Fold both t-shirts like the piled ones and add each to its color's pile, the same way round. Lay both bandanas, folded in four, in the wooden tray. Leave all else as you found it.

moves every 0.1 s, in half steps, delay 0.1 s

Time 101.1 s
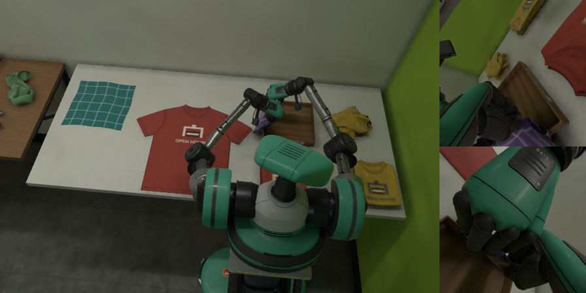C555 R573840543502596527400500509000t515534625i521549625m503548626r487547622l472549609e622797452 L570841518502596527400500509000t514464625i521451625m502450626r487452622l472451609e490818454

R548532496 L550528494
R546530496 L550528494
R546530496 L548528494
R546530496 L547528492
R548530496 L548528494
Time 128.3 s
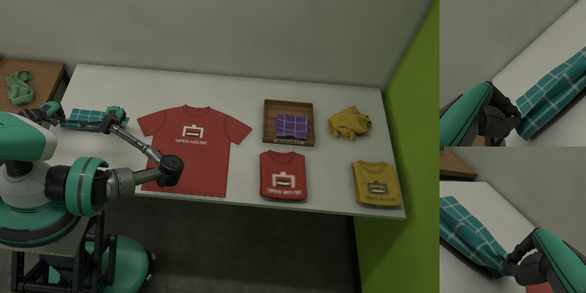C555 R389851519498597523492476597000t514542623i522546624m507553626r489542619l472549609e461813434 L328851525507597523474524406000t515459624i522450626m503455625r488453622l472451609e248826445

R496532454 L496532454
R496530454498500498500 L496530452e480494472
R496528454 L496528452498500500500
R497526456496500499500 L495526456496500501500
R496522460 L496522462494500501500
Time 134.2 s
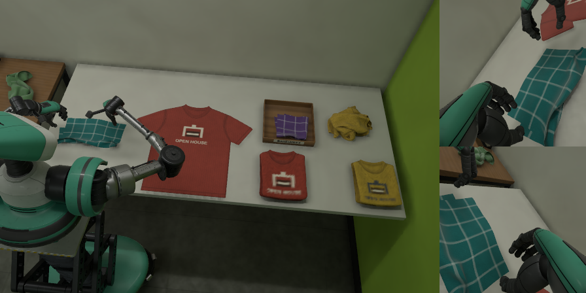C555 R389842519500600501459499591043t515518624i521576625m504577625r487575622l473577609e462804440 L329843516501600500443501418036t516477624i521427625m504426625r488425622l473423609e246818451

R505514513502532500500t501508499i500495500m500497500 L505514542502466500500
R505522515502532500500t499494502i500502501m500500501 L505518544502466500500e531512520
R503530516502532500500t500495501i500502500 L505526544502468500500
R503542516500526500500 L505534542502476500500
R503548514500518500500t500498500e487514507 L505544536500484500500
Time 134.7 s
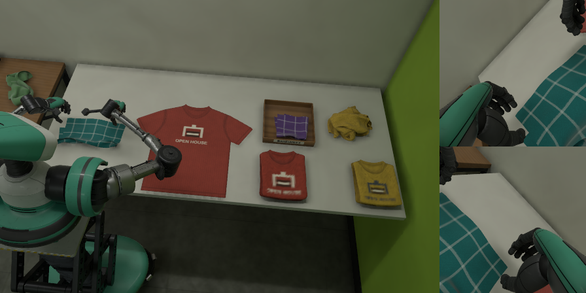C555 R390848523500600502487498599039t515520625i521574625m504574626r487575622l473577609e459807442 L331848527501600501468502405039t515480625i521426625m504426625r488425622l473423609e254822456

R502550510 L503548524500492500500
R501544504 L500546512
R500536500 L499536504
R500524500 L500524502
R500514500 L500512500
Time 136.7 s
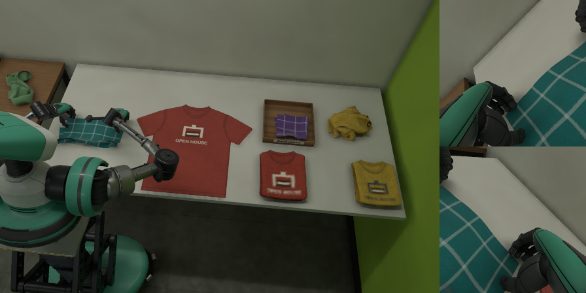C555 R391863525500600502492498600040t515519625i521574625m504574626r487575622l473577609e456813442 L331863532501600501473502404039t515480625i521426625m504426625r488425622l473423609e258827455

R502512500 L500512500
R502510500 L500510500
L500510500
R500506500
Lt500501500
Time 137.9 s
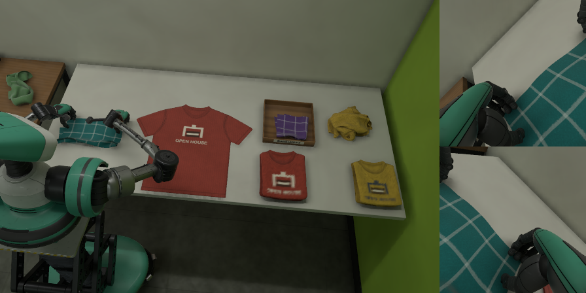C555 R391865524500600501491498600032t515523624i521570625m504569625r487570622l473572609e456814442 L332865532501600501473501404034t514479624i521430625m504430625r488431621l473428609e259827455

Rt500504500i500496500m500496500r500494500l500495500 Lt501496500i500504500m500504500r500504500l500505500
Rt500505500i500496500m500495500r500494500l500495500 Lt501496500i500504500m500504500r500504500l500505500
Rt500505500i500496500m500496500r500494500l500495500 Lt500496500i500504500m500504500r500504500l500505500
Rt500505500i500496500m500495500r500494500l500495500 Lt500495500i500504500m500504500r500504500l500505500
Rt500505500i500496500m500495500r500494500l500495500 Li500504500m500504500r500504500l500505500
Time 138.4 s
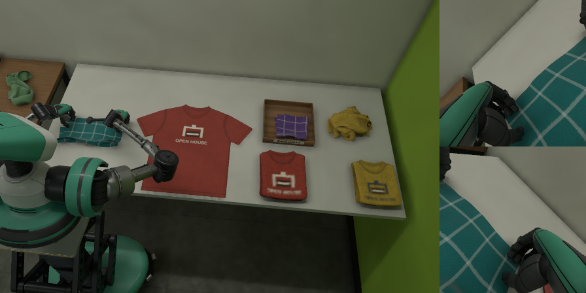C555 R391864524500600502491498600021t515528624i521564625m504562625r487560622l472564609e456814442 L332865532501600501473501404024t515475624i521436625m504436625r488437621l473436609e258827455

Rt500505500i500496500m500495500r500494500l500495500 Lt501495500i500504500m500504500r500504500l500505500
Rt500505500i500496500m500495500r500494500l500495500 Lt501495500i500505500m500504500r500504500l500505500
Rt500505500i500496500m500495500r500494499l500495500 Lt501495500i500505500m500504500r500504500l500505500
Rt500506500i500495500m500495500r500494499l500495500 Lt500495500i500505500m500505500r500504500l500505500
Rt500506500i500495500m500495500l500495500 Lt500495500i500505500m500505500r500504500l500505500
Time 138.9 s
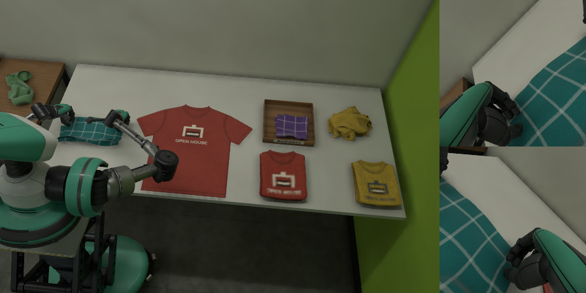C555 R391864524500600502491498600007t515534625i521558625m504554625r487550622l472556609e456814442 L332865532501600501473502404011t515469624i521443625m504443625r488444621l473444609e258827455

Rt500506500i500495500m500495500l500495500 Lt500495500i500505500m500505500r500505500l500505500
Rt500507499i500495500m500494499l500496500 Lt500495500i500505500m500505500r500505500l500505500
Rt500503499i500494500m500494499 Lt500495500i500506499m500505500r500505500
Ri500494499m500498499 Lt500495500m500505500r500505500
Rt501512497i500495498m500496498 Lt501496500m500504500r500503500
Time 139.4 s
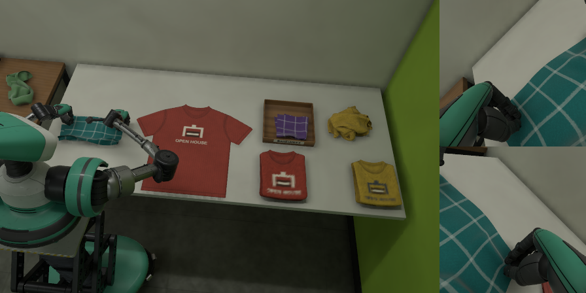C555 R391864524500600502491498600000t515536625i521552626m504551627r487547621l472549609e456814442 L332865532501600502473502404000t514462624i521451625m504450625r487451622l472451609e258827455

Rt503528490i499489495m501492496 Lt501495500
Rt504540480i498482491m501488493 Lt501494500i500502499
Rt505541476i497478488m501487492 Lt501493499
Lt501492499
Lt501491497i499504499m500503499
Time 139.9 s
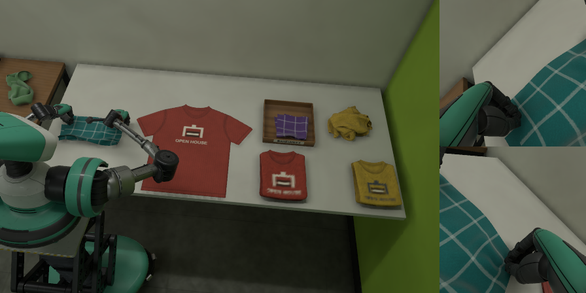C555 R391864524500600502491498600000t515543624i522552626m504550626r487547621l472549609e456814442 L332864532501600502473502404000t514460625i522450625m504453626r487453622l473451609e258827455

Lt503476489i498513495m501507496
Rt505537478 Lt506464479i497521490m501511493
Lt506462477i497524488m501511493
hold
Lm501510494
Lt506466479
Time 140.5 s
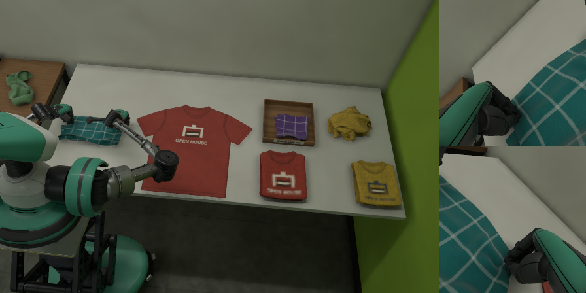C555 R391864524499600502491498600000t515543624i522553626m504550625r487547621l472549609e456814442 L332865532501600502473502404000t514453623i521450626m504455624r487453622l473451609e258827455

hold
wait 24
R502496500 L498494498
R502484500 L498482498
R502464498 L499462496
R499448494 L498448492
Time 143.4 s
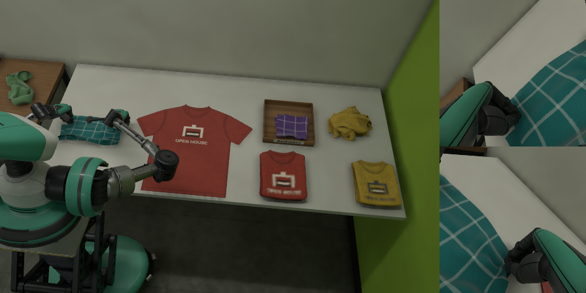C555 R391863524500600502492498600000t515544624i522553626m504549625r487547621l472549609e456813442 L331863532501600502473502404000t514453623i521450626m503455624r487453622l473451609e258827455

R498440488 L497440486
R497442484e509476504 L499440484t501504502i500501500m501497501r500498500l500499500
R498444480e511474504 L499446478t501505501i500499500m500494501r500496500l500496500
R497448476498500498500 L497450474498500500500t500505500e489482506
R494456473 L494456473t499501499i500501500m499497501e487482505
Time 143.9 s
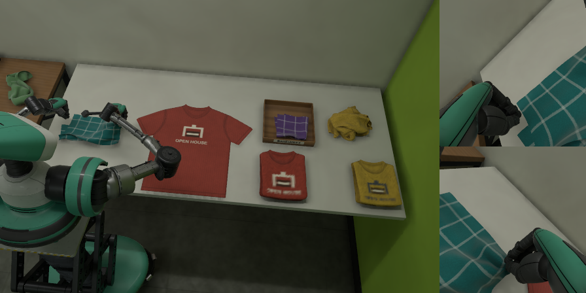C555 R391849521500600502492498600000t515544624i522553626m504549625r487547621l472549609e459808442 L331850528501600502473502404000t515456624i522448626m504453625r487451621l473450609e256824456

R495462475498500500500 L495462475t500495498i500502499
R497474478 L497474476496500501500t501495499i501500500m500501500
R499480484498500500500 L499480484t501496499
R498490492 L500490492t501498499i500499500
Li500499500
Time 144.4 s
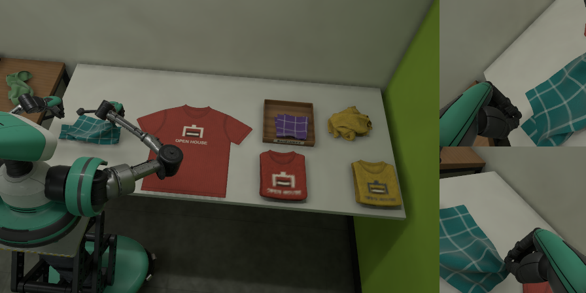C555 R390841515500600501492499600000t515544624i522553626m504549625r487547621l472549609e460805442 L330841522500600500473500404000t513458624i522451625m503449626r487449622l473447609e254821457

Lm501501499
Lt501496499i500499500
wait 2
L505500505t501503500i501490503m500494501r500493501l499494501
L510502510500502500500t501517501i501479503m500485501r500485501l498485501
L516504517500504500500t501526500i501475502m499474502r500476500l500477500
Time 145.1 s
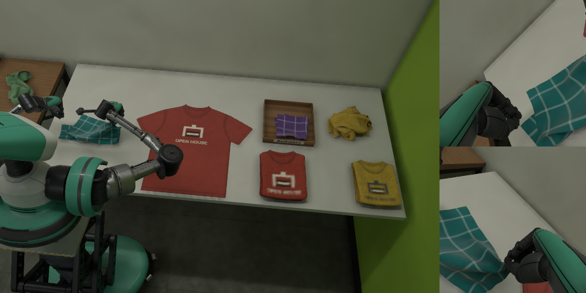C555 R390840515500600500492500600000t515544624i522553626m504549625r487547621l472549609e460805442 L330841522500600500473500404000t513459624i522450626m504448625r487448622l472446610e254821457

L521508520502506500500i500480500m500482500r500482499l500484500
L523510524502508500500i499486498m500488499r500488499l501491499
L523512522500508500500i499494498l501494499
L521512522500506500500t501501500i499498498m500498499
L521516520502506500500
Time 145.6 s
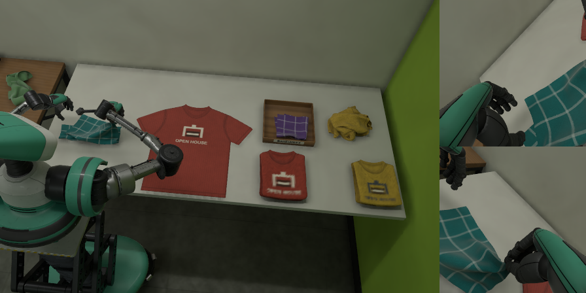C555 R390840515500600500492500600000t515544624i522553626m504549625r487547621l472549609e460805442 L335843528500600500468500405047t514484624i522422627m504423626r487423621l472423610e259822461

L521518520t501499501i499501499
L520520518500504500500
L520522516500504500500
L517526515
L515528511
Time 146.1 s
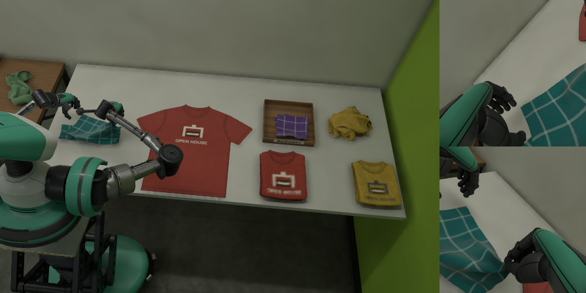C555 R390840515500600500492500600000t515544624i522553626m504549625r487547621l472549609e460805442 L340848533500600500464500407046t515484624i521423625m504423625r487422621l473420609e264823463

L512530510
L511532506
L509532504
L507530503
L505526503
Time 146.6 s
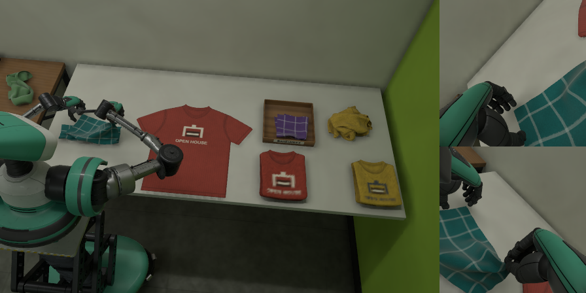C555 R390840515500600500492500600000t515544624i522553626m504549625r487547621l472549609e460805442 L344856535500600500464500407045t515484625i521423625m504423625r487422621l473420609e267825463

L504520499
L502514500
hold
hold
hold
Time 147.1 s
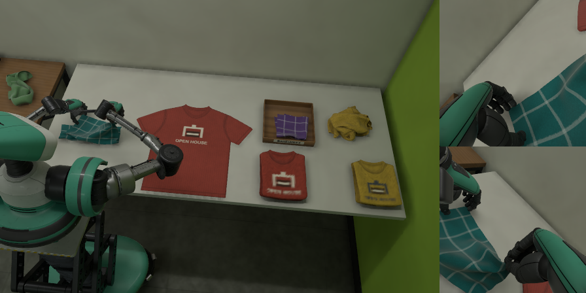C555 R390840515500600500492500600000t515544624i522553626m504549625r487547621l472549609e460805442 L345861535500600500464500407045t515484625i521423625m504423625r487422621l473420609e268827462

hold
L500502500
L500506500
L500510500
L500512500
L500512500
L500514498
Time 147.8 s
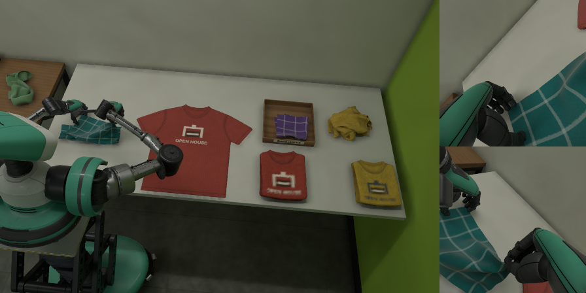C555 R390840515500600500492500600000t515544624i522553626m504549625r487547621l472549609e460805442 L344862535500600500464500407045t515484625i521423625m504423625r487422621l473420609e268827461

L500512498
L500512498
L500508500
L500508500
hold
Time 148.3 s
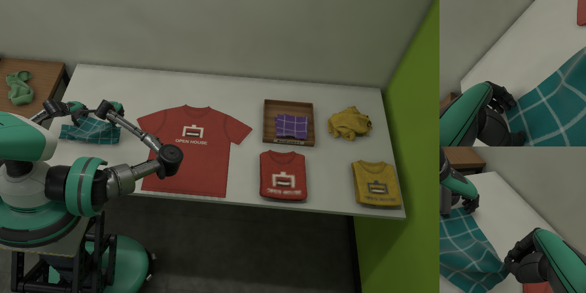C555 R390840515500600500492500600000t515544624i522553626m504549625r487547621l472549609e460805442 L345865535500600500464500407046t515484624i521423625m504423625r487422621l473420609e268828461

hold
Lt500495500i500505500m500505500r500505500l500505500
hold
Li500505500m500505500r500505500
Lt501495500i500505500m500505500r500505500l500505500
Lt501495500i500505500m500505500r500505500
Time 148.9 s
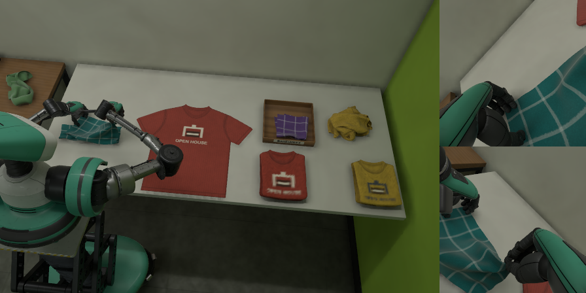C555 R390840515500600500492500600000t515544624i522553626m504549625r487547621l472549609e460805442 L345865535500600500464500407039t514482624i521428625m504428625r487427621l473425609e269828461

Lt501495500i500505500m500505500r500505500l500505500
Lt501494500i500505500m500505500r500505500l500505500
Li500505500m500505500r500505500l500505500
Lt500494500i500505500m500505500r500505500l500505500
Lt500494500i500505500m500505500r500505500l500505500
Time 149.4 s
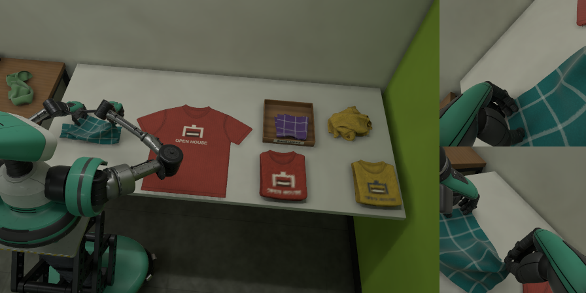C555 R390840515500600500492500600000t515544624i522553626m504549625r487547621l472549609e460805442 L345865535500600500464500407027t515478625i521436625m504436625r487435622l473432609e269828461

Lt500494500i500505500m500505500r500505500l500505500
Lt501493500i500505500m500505500r500505500l500505500
Lt501493500i500505500m500505500r500505500l500505500
Lt501493500i500505500m500505500r500505500l500505500
Lt500493500i500506500m500505500r500505500l500505500
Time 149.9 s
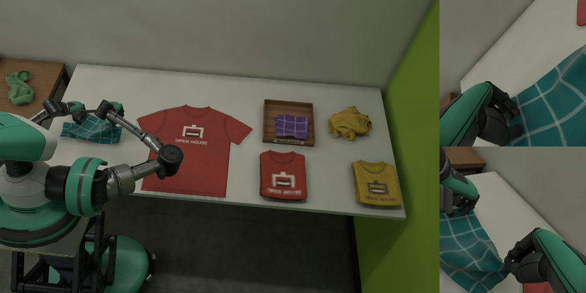C555 R390840515500600500492500600000t515544624i522553626m504549625r487547621l472549609e460805442 L345864535500600500464500407011t515470625i521444626m504444625r487443622l473440609e269828461

Lt500493500i500506500m500505500r500505500l500505500
Lt500493500i500506499m500505500r500505500l500505500
Lt500493500i500505499m500505500r500505500l500505500
Lt500492500r500504500l500505500
L498510500t501492499
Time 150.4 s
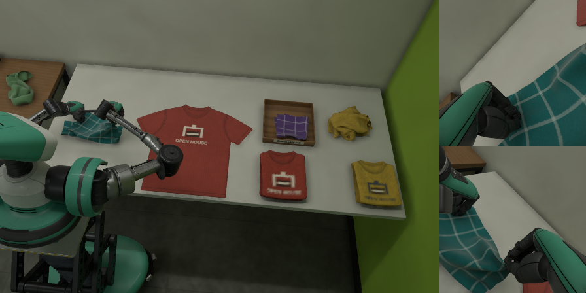C555 R390840515500600500492500600000t515544624i522553626m504549625r487547621l472549609e460805442 L345864535500600500464501407000t514462625i521451625m504451626r487451622l473448610e269828461

Lt501489496i500505498m501503498
Lt503473489i498515494m501507496
Lt505460479i497522489m501511493
Lt506458477i494523488m501512493
Li494518490
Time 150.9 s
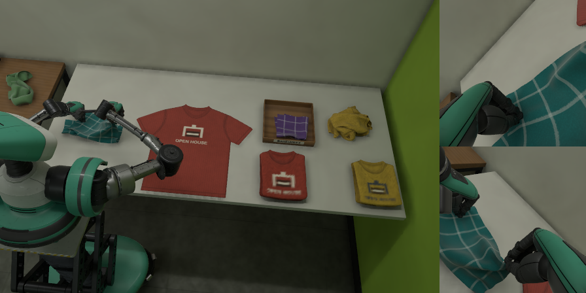C555 R390840515500600500492500600000t515544624i522553626m504549625r487547621l472549609e460805442 L345865535500600500464501407000t515452624i524454624m504453625r487453622l473452609e269828461

Lt506465479i495520489
hold
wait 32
L500504500t506468481i496518490m501510495r500498500l499498500
L500502500498502500500t503489494i498503498m499495500r499488501l498492501
L498500502t502521502i500482502m500478502r499478501l497477502
